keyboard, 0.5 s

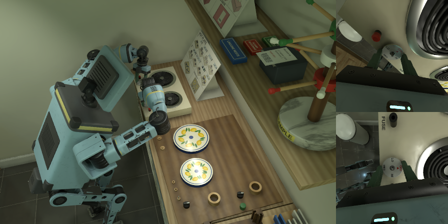R -205 1342 1443, -13 95 28, 88 -1 47, 53. L -259 1341 1649, -15 95 -27, 86 -1 -51, 53. Base. Camera 1420, -4 70 71, 100 6 0

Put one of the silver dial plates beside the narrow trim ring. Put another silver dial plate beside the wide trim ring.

R> d3 w3 x10 L> d2 f1 w2 x10
